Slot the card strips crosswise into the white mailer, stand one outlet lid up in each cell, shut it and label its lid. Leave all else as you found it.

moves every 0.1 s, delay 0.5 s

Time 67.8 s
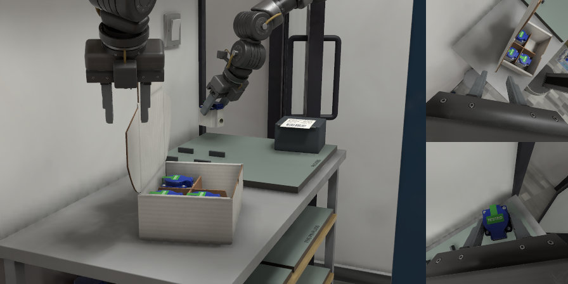C515 R500576664453578542567500574053e575489665 L469549477493590543599501514042e537480441

R502496443499489500500e477495481
R503495442499489500500e476495478
R503495443499489500500e477496477
R503495443498489500500e476495475
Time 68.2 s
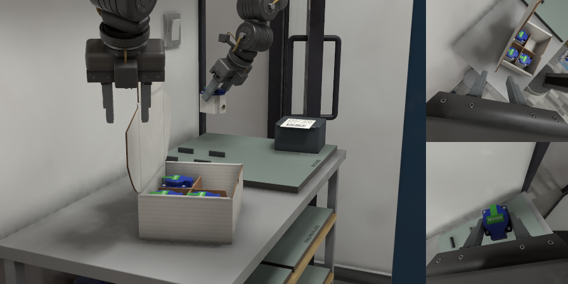C515 R501570646448578535558502581053e572485663 L469549477493590543599501514042e537480441

R503496443498489500500e477496473
R504496444499489500500e477496470
R503495442499488501500e475495466
R504495443499488501500
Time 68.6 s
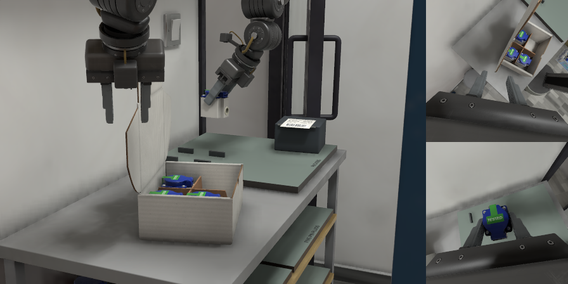C515 R502568622443578526544503590053e562483654 L469549477493590543599501514042e537480441

R504495443498489500500
R504496443498489500500
R503497443499490500500
R502500443500492500500e479495448
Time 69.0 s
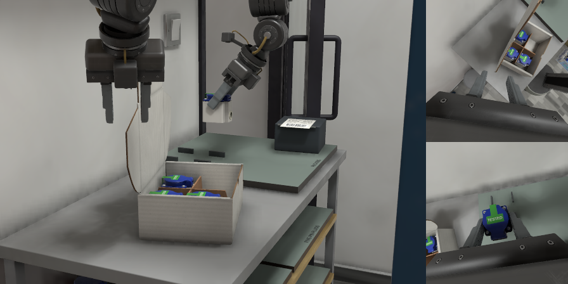C515 R503567595439578513527505596053e552481641 L469549477493590543599501514042e537480441

R500504444501495500500e481488439
R499507445e484491434
R498509447502500501500e488501432
R497512449503502501500e493502427
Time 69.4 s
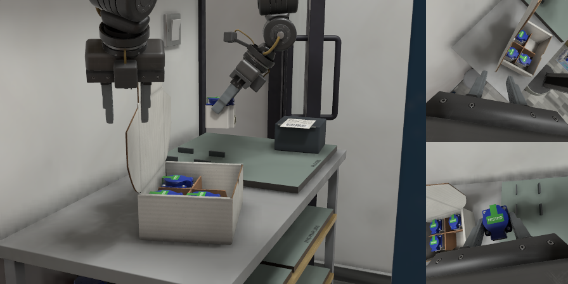C515 R505565571438579502512507599053e543481625 L469549477493590543599501514042e537480441

R496513453503503500500e498504432
R496511458503503500500e502508443
R498508469e503508460
R499505481501501501500e503506477
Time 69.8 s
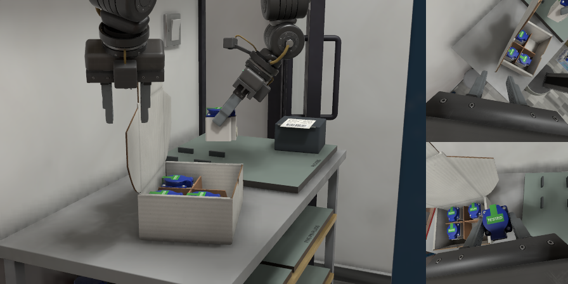C515 R504569548438578503510504599053e536478598 L469549476493590543599501514042e537480441

R500502492
hold
hold
hold
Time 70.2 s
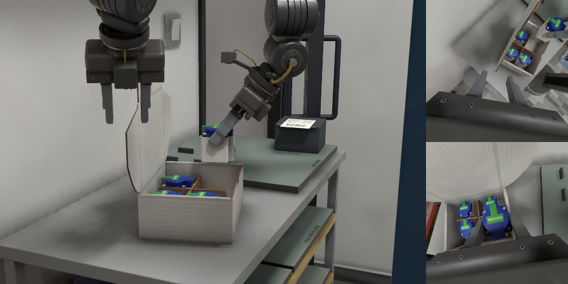C515 R503573533438578508513500599053e536481574 L469549476493590543599501514042e537480441

hold
R499505500
R498512500
R498522500
